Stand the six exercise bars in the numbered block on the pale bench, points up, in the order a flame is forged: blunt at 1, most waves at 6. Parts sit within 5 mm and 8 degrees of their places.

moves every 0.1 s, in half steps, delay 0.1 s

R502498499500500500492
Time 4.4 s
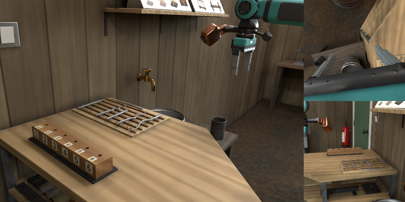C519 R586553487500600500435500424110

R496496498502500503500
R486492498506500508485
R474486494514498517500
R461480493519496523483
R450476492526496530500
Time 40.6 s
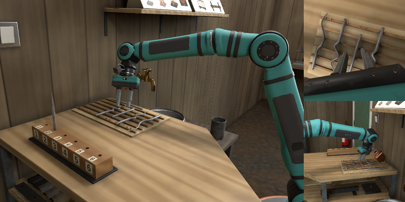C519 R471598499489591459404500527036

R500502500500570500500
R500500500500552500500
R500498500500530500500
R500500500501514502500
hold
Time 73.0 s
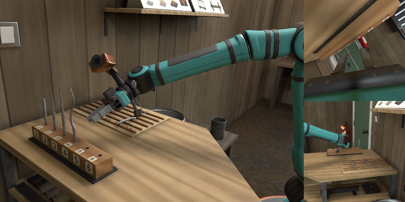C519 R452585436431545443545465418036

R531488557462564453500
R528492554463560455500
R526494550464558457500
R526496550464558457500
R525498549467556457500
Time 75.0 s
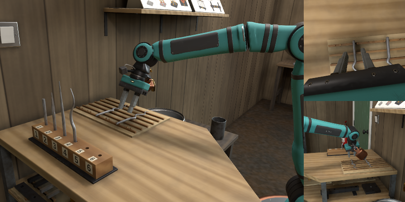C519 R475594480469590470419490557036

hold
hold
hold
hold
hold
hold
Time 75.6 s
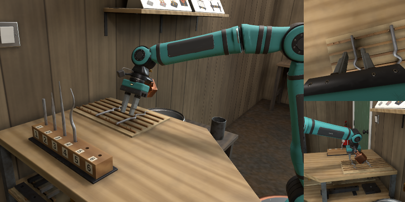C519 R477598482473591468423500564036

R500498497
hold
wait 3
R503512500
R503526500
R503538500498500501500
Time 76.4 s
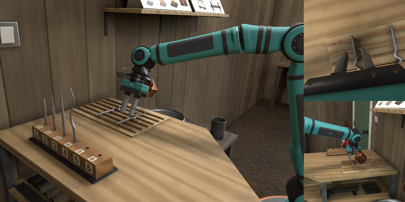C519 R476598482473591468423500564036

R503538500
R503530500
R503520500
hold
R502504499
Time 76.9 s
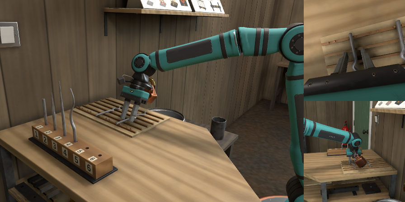C519 R477606482473590467423500564036

hold
R502498499500500500464
hold
hold
hold
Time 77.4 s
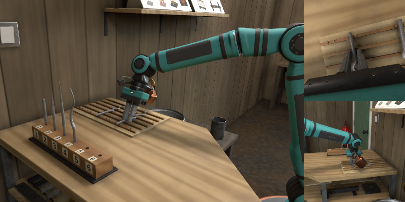C519 R477606482473590467423500564009

hold
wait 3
R500478497502496503500
R500458490506490508500
R497434478517474520500
R493426463528460532500
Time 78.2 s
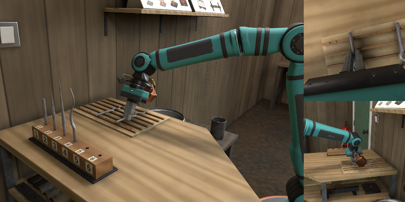C519 R476603481472590468422497562008

R488426449536444543500
R487432440542436551500
R488442435544432555500
R487448433545430556500
R487454430545430556500
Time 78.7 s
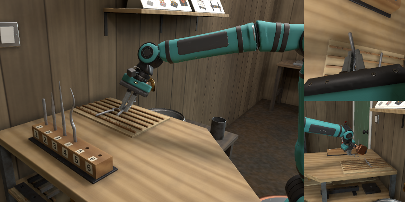C519 R474590471455586476411460521008

R487458430545428556500
R487464430545430556500
R489466432544432555500
R489470432543434553500
R488472435540436550500
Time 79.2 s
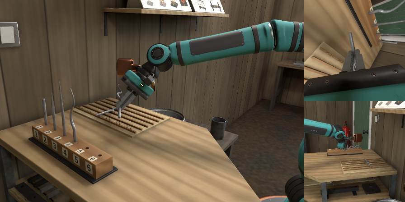C519 R471582457437573475436432464008

R488476435539438548500
R488480438536440548500
R488482438535442546500
R486484436535442546500
R482486434535442546500
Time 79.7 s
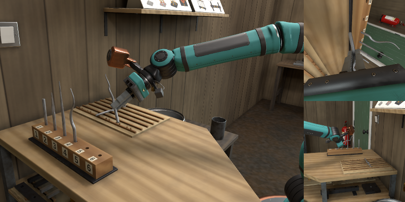C519 R468578444428559464483434427008

R480488431538440547500
R475490427539438548500
R472494422540434550500
R466502414542430551500
R462508409542430551500
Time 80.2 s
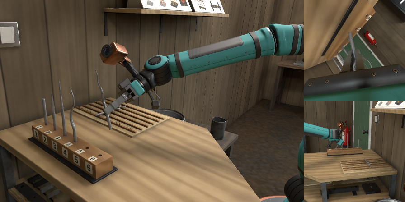C519 R463577429429548448535461415008

R456516411538434549500
R456518418533444543500
R462524433524458530500
R471522452515472521500
R482514471
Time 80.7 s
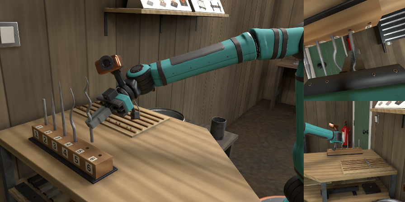C519 R455581413440544433573496432008

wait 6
R504496502
hold
hold
R502498503
R502500503502498499500
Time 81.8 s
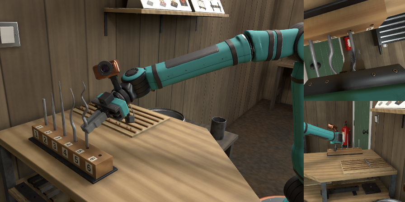C519 R453582410441543431576500435008

R502504503
R503508500
R503516500
R503524500
R501532502
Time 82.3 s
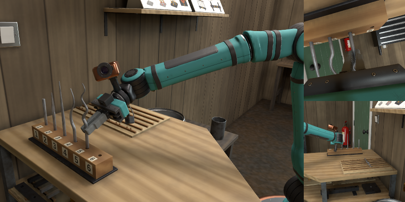C519 R453584410442544431577500436008

R501538502
R501534502
R504528502
hold
hold
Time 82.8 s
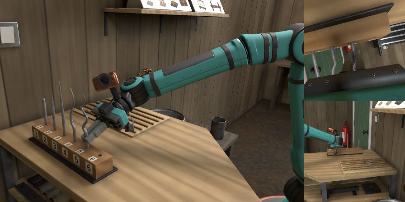C519 R453591410442544431577500436008

hold
hold
R503498500500500500510
R503498500500500500505
hold
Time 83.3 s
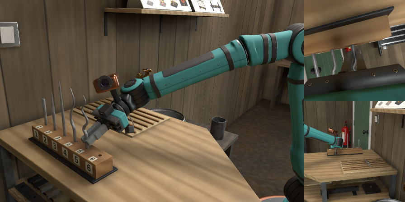C519 R453592410442543431577500436018

hold
hold
hold
hold
R513488518499504498523
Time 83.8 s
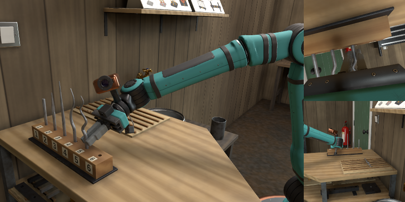C519 R453592410442543431577500436013

R523478535494510495500
R533466560486524483500
R536462578476538473500
R530464591467552460500
R523466599460562455500
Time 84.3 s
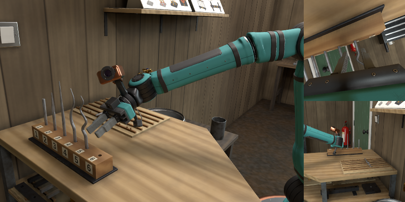C519 R457588420437543435567487426036

R514472598457568450500
R506478594458568449500
R501482588460566450500
R499486584462564453500
R496490581463562455500
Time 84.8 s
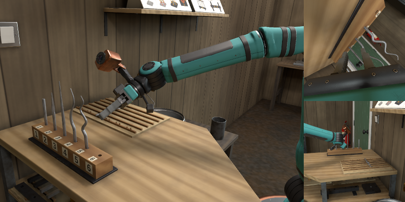C519 R459583438428551452519448417036

R492494579464560457500
R491496580465558458500
R491500580467558457500
R489500581466558456500
R489502581465560454500
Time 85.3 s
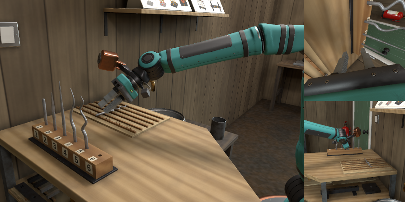C519 R458582454429562467468430436036

R485506586461562452500
R488508590460566450500
R487514593457568447500
R488516597456572445500
R491520597456572445500
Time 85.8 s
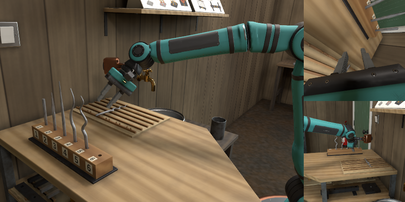C519 R455584472441577476425437480036

R491524597455574444500
R494528595455572444500
R496534594455572444500
R497540586458566449500
R500542576462560453500
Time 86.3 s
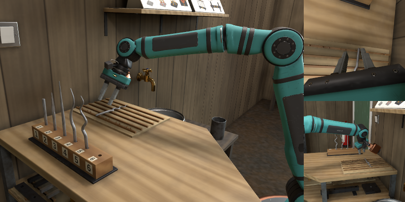C519 R453590491461588474412472538036

R500540559472546464500
R501534543479532473500
R502524523
R503510510494508492500
hold
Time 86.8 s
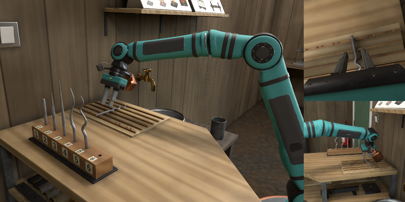C519 R453598502472591468423499564036

hold
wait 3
R500498497
hold
hold
R501512494501500502500
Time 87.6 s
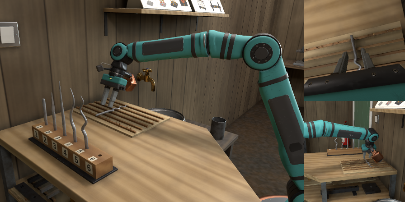C519 R453598501473591468423500564036

R501526494
R501538494
R500538497
R502530499
R502520499
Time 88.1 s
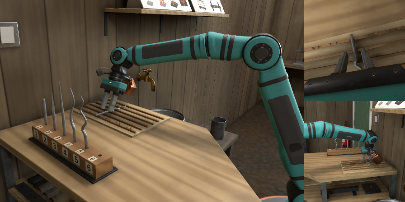C519 R453603501473591468423500564036

R502510499
hold
hold
R502498499500500500464
hold
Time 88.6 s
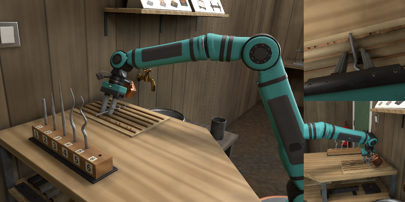C519 R453606501473591468423500564036

hold
hold
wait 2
R504480495502496503500
R505460487506490508500
R510438469516476518500
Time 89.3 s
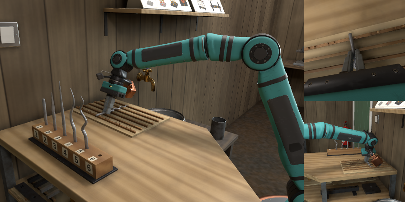C519 R453606501473591468423500564008

R513426449524462530500
R518428428535448542500
R522432413540438550500
R526440405545432554500
R528448401547430555500
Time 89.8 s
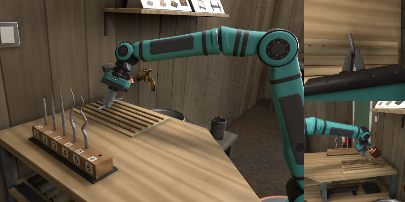C519 R455594491462589474412474539008

R529454399547430555500
R531458395545428556500
R532462394545428556500
R532466394544430555500
R530470398543432553500
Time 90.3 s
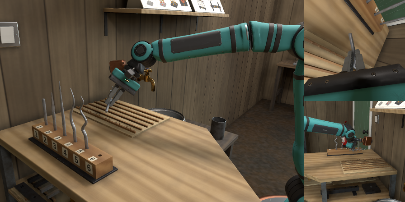C519 R460584470442578477424438481008

R530474400540436550500
R528478404538436549500
R526480405536438548500
R523482405536440548500
R520484404535440546500
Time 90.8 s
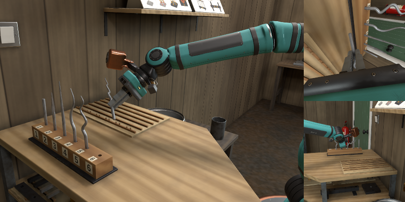C519 R466580450429563468468431435008

R518486404536440548500
R515490401538438547500
R512492396539436548500
R508496391540434550500
R500500387542430551500
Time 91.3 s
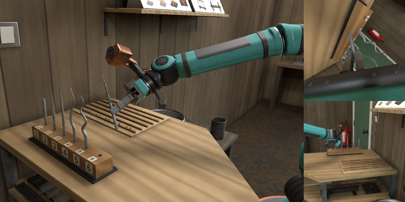C519 R469578431428550453520450416008

R493506383542430551500
R483514390536436548500
R478520400532444541500
R476522424522458531500
R478522445514472520500
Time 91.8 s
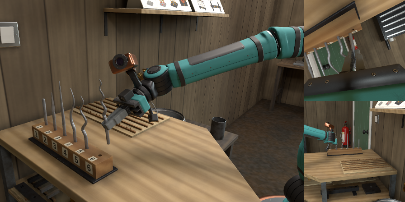C519 R467580408437543436567489427008

R485514469507484510500
hold
hold
hold
hold
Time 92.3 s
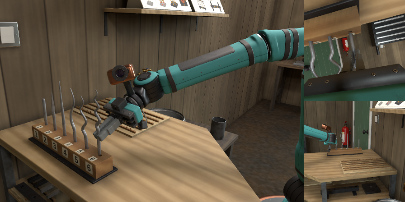C519 R464583401442543431577500436008

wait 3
R502496503
hold
hold
R503496500
R504498499
R504502499
R504506499
R503516500
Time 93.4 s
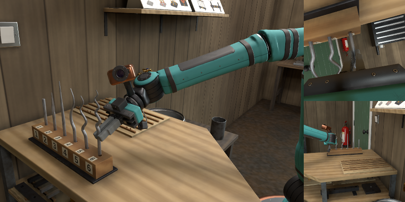C519 R464583401442543431577500436008

R501524502
R501532502
R501536502
R503534500
R503528500
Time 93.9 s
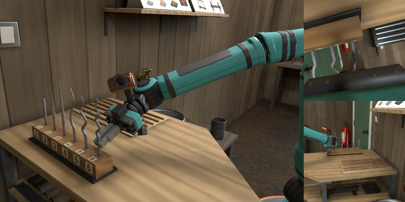C519 R464589401442543430577500436008

R503516500
hold
hold
hold
R501498502501502502510
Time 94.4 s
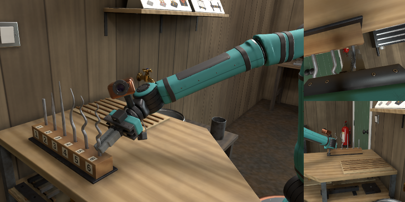C519 R464592401442542430577500436008

R501498502501502502505
hold
R503496500500500500500
hold
hold
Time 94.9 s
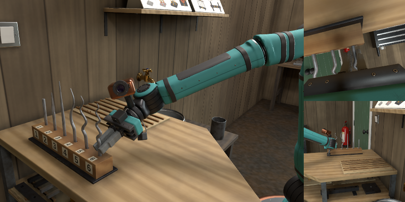C519 R464593401441543431576501435013

R516488513500502500523
R531480527500504497500
R557466538504510495500
R575458543507514490500
R591452538511522487500
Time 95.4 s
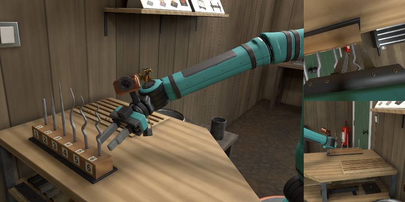C519 R469590405440544433574500433036

R603450535513526484540
R609452528514530482540
R609450523516532481523
R608454517515534480500
R604456512515534480500
